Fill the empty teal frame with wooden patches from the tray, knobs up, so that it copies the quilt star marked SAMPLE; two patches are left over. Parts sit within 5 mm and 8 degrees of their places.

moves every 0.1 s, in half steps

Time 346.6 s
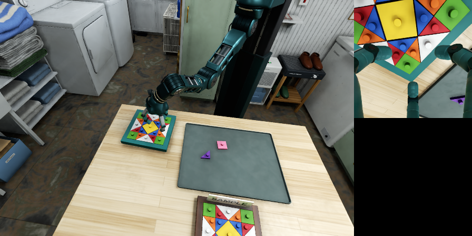C547 R485657389500600500600500492075t500455651i540523651m460523651e541624436

R599490439499492498500t500485503i513507502m488507502
R603498444499492498500
R605500450502492499500
R607502455502490499500t500498500m498501500
R609500459499490498500
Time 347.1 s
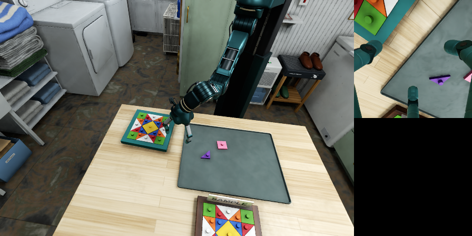C547 R511657376500600500600500500099t500442653i550529652m450529652e555627429

R610500463499490498500
R612500468500492500500
R614500474502492499500
R616500480502490499500
R616500484499490498500
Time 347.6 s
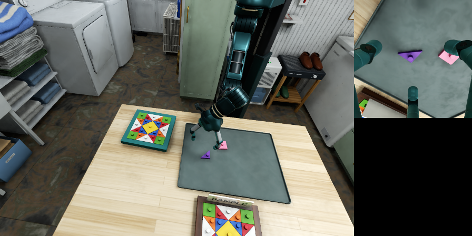C547 R541657369499600500600501508099t500442653i550529652m450529652e571631426

R618500490499490498500
R616498497500492500500
R616500501500490500500
R613498498496488501500
R607496494493484503500
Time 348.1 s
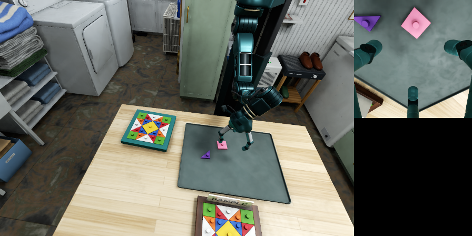C547 R570656367498600497599502517099t500442653i550529652m450529652e587635426

R586496495493486503500
R561498498494490502500
R530498499
R508498499500498500500
hold
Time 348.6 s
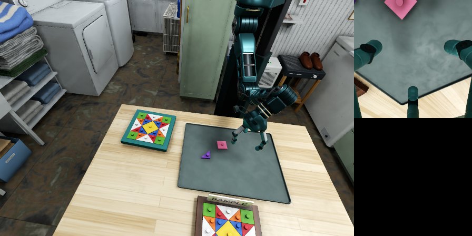C547 R581656367497600494597504523099t500442653i550529652m450529652e595637428

R500500500
B499500499
B492500492
B479500479
R499498503 B463501463
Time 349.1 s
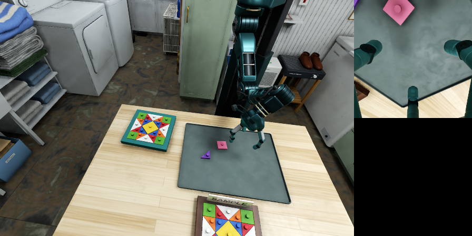C547 R579656370497600495598504519099t500442653i550529652m450529652e595637431

B451502451
R503494507 B442503443
B437503439
B438503439
B444503444
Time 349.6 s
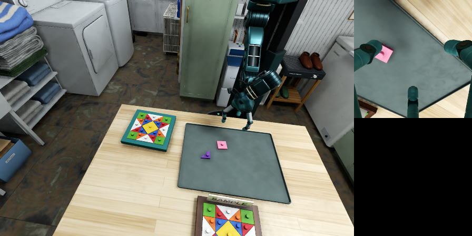C547 R576655397496600495600504499099t500442653i550529652m450529652e603637451

B453502453
B466501467
B482501483
R496504495 B497500492
R496504495 B509500493
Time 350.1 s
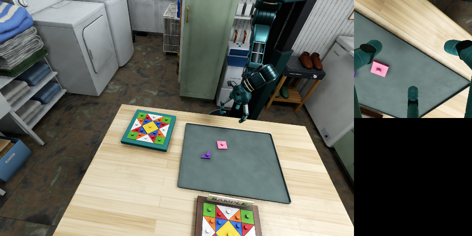C547 R576655408495600495599504490099t500442653i550529652m450529652e609637461

B518500484
B526500474
B534499465
R496500501 B542499457
B549498451
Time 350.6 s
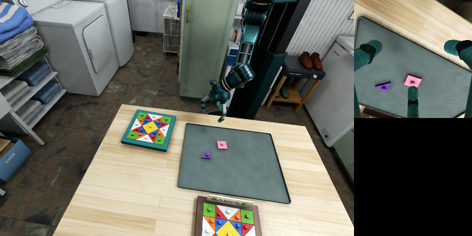C547 R548655409495600496598504480099t500442653i550529652m450529652e589637459

B556497445
R496502501 B562497438
B566496435
B570496431
B573495429
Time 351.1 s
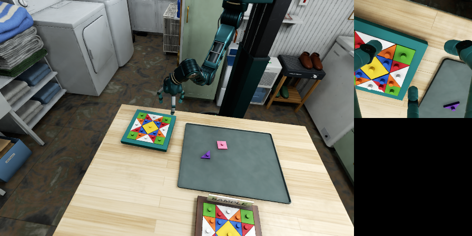C547 R491656423494600497591504458099t500442653i550529652m450529652e545637462

B575495428
B575495426
B575495427
B574495428
B571495431
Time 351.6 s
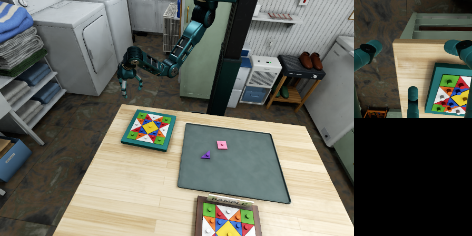C547 R432656454494600499577504436099t500442653i550529652m450529652e494637478

R501498502 B568495435
B563496440
B558497446
B552497451
B544497457
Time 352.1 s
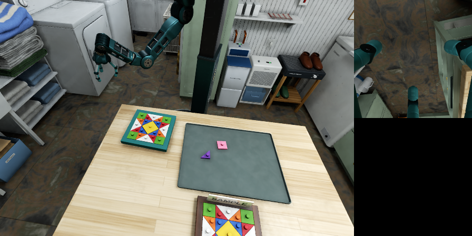C547 R392656489494600500562504422099t500442653i550529652m450529652e456637501

B536498465
R504498499 B529498474
R505498496 B521499483
R504498494 B512499490
B505499498
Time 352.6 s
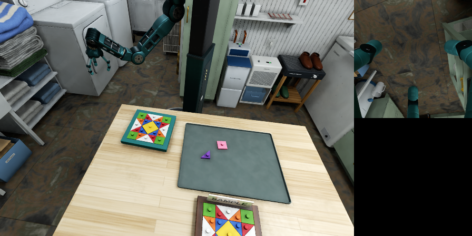C547 R379656503494600500556504417099t500442653i550529652m450529652e441637512

B505499504
B512499512
B520499521
B528500531
B535501541
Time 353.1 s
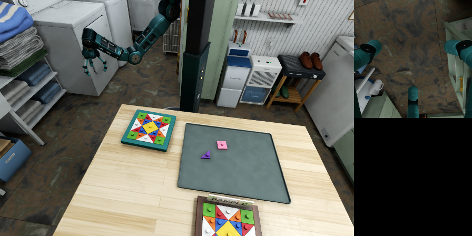C547 R373656499494600500561504421099t500442653i550529652m450529652e435637512

R499502498 B542501549
B549502554
R499500498 B554503561
B560504567
B564504571
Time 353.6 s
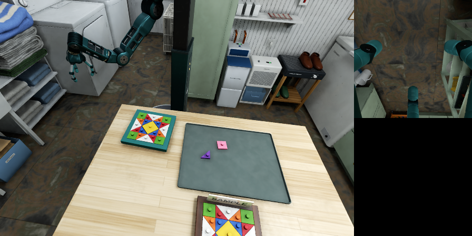C547 R357655482494600499575504434099t500442653i550529652m450529652e417637507

B568505574
B571506578
R501500497 B574506580
B576507579
R499502498 B577507579
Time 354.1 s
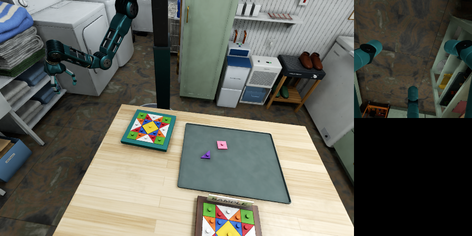C547 R341655452494600497590504457099t500442653i550529652m450529652e393637493

B577507578
B577507576
B576506576
B573506572
B570506570
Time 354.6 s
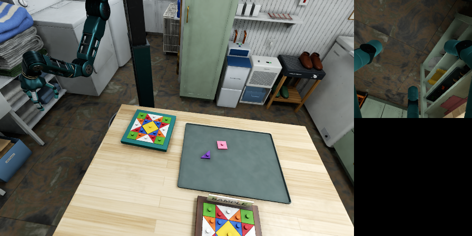C547 R333656419495600496598504483099t500442653i550529652m450529652e371637472

B567505567
B563505560
R500500500 B558504556
B552504551
B546503545
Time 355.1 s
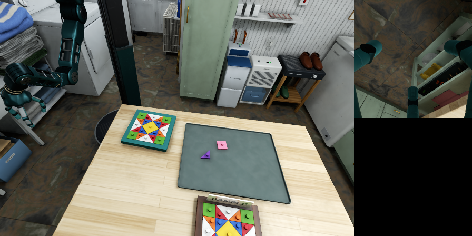C547 R333656392496600495600504505099t500442653i550529652m450529652e359637452

R503498501 B540503538
B533502531
R501498502 B526502523
B519501514
R499498503 B511501507
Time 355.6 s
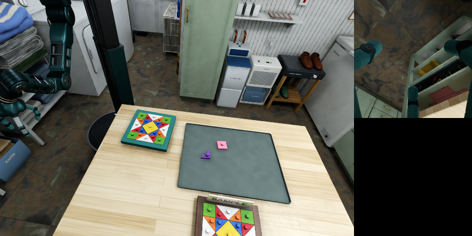C547 R334656379497600495599504514099t500442653i550529652m450529652e354637440

B504501503
B501501507
B501501515
B502501524
B503501532
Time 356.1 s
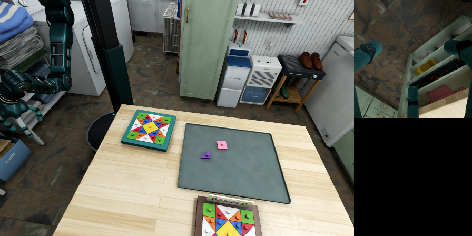C547 R339656378497600494598504519099t500442653i550529652m450529652e355637438

R502500499 B504501540
B505501547
B506501553
R502500499 B507501559
B507502565
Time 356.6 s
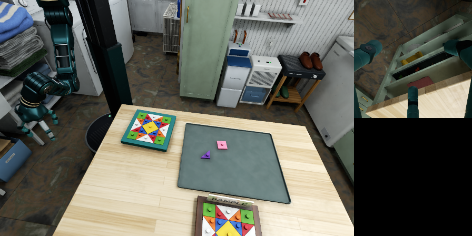C547 R364656372498600494593504537099t500442653i550529652m450529652e367637435

B508502570
B508502574
B508502578
B508502582
R501500502 B509502585
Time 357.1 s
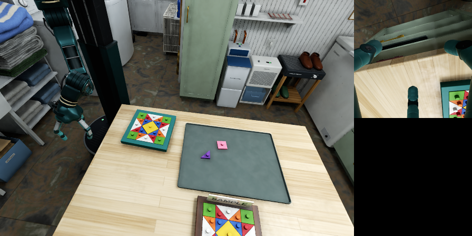C547 R401656374500600494579504561099t500442653i550529652m450529652e385636435

B509502586
B509502586
R500500500 B509502587
B509502587
B508502584
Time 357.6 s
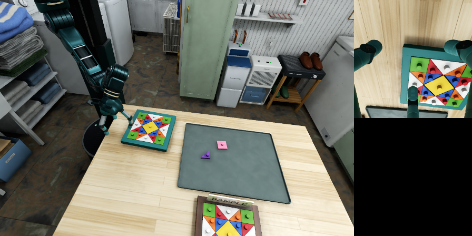C547 R439656386502600494556504583099t500442653i550529652m450529652e406637440

B508502582
B508502580
B508502576
B507502570
B506502564
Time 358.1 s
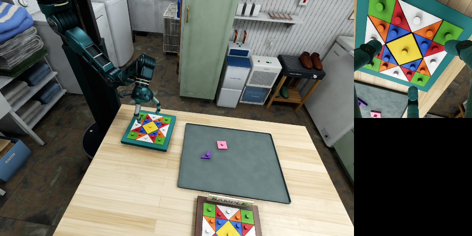C547 R468656406503600495532504595099t500442653i550529652m450529652e422637450

B505502558
B505502551
R499500498 B504502544
B504502537
B503502528
